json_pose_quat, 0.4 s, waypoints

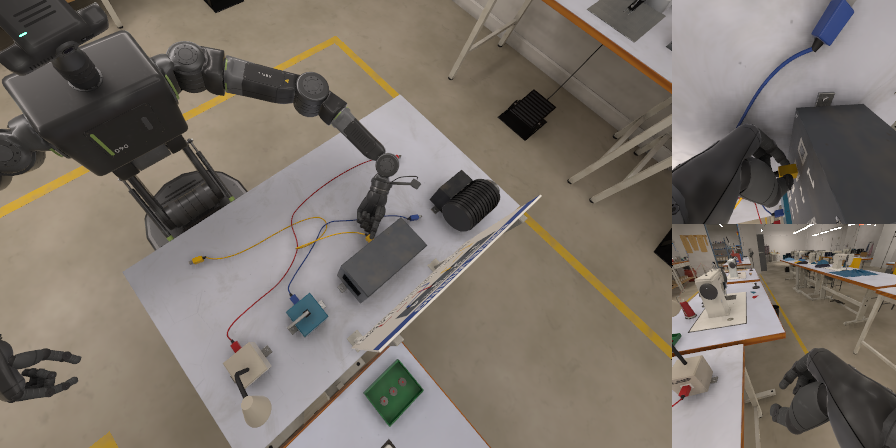R 538 -362 194, 33 52 -79, 85 -53 1, 12, tips 15 28 125, 15 66 126, 7 44 74, -10 40 66, -22 39 60. L 693 377 52, 63 -78 -4, 11 5 99, 1, tips 12 -37 123, 16 -60 126, 7 -45 63, -10 -43 56, -22 -42 51. Base. Camera 806 37 928, -23 30 -93, 64 76 9
{"right": {"position": [0.538, -0.362, 0.194], "rotation": [0.154, -0.828, -0.458, -0.286], "gripper": 0.012, "thumb": [0.015, 0.028, 0.125], "index": [0.015, 0.066, 0.126], "middle": [0.007, 0.044, 0.074], "ring": [-0.010, 0.040, 0.066], "little": [-0.022, 0.039, 0.060]}, "left": {"position": [0.693, 0.377, 0.052], "rotation": [0.667, 0.663, 0.280, 0.193], "gripper": 0.001, "thumb": [0.012, -0.037, 0.123], "index": [0.016, -0.060, 0.126], "middle": [0.007, -0.045, 0.063], "ring": [-0.010, -0.043, 0.056], "little": [-0.022, -0.042, 0.051]}, "base": [0.000, 0.000, 0.000]}

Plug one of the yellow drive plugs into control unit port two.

{"right": {"position": [0.538, -0.362, 0.193], "little": [-0.021, 0.039, 0.060]}, "left": {"position": [0.693, 0.377, 0.051], "rotation": [0.666, 0.671, 0.248, 0.209], "gripper": 0.004, "thumb": [0.014, -0.034, 0.123], "index": [0.015, -0.062, 0.125], "middle": [0.007, -0.045, 0.062]}, "base": [0.000, 0.000, -0.001]}
